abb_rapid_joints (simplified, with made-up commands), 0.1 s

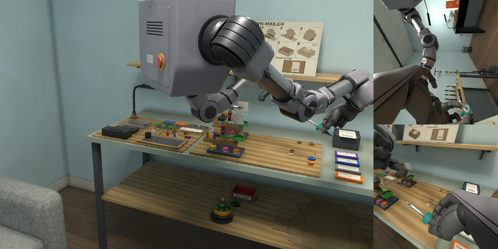R joints 51 -9 54 36 -95 -24, 615 -40 985, -44 27 -85, 65 75 -10, 11, tips 14 32 125, 22 60 125, 5 57 125, -12 43 56, -28 40 51. L joints 26 1 100 81 -93 -106, 553 29 1078, 52 -70 -49, 59 71 -38, 20, tips 16 -22 109, 23 -70 110, 5 -44 75, -11 -40 66, -27 -37 60. Torso joints 591. Base. Camera -424 -877 1377, 43 85 -30, 89 -45 2
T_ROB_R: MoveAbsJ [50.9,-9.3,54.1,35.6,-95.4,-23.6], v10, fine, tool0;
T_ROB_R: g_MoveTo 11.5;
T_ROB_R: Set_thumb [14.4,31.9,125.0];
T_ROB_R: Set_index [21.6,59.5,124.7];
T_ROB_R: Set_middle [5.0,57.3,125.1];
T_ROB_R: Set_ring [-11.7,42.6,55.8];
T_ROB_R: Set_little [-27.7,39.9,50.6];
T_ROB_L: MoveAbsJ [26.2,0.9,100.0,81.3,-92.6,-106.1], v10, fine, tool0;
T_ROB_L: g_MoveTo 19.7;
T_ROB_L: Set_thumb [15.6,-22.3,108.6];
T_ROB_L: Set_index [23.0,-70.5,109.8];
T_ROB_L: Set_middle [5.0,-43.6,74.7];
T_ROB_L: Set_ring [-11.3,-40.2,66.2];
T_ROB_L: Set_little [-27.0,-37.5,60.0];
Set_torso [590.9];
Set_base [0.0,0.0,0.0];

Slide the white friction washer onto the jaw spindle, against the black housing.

T_ROB_R: MoveAbsJ [51.0,-9.2,54.0,35.5,-95.5,-23.6], v40, fine, tool0;
T_ROB_R: g_MoveTo 0.0;
T_ROB_R: Set_thumb [17.3,54.8,117.1];
T_ROB_R: Set_index [20.5,45.7,119.2];
T_ROB_R: Set_middle [5.0,48.8,121.5];
T_ROB_R: Set_ring [-11.6,42.2,56.2];
T_ROB_R: Set_little [-27.4,39.6,50.8];
T_ROB_L: MoveAbsJ [26.2,0.9,99.9,81.4,-92.6,-106.1], v30, fine, tool0;
T_ROB_L: g_MoveTo 20.1;
T_ROB_L: Set_thumb [15.7,-22.0,108.6];
T_ROB_L: Set_index [23.1,-70.6,109.7];
T_ROB_L: Set_middle [5.0,-43.9,74.3];
T_ROB_L: Set_ring [-11.3,-40.2,66.4];
T_ROB_L: Set_little [-27.0,-37.5,60.2];
Set_base [0.2,0.4,0.1];
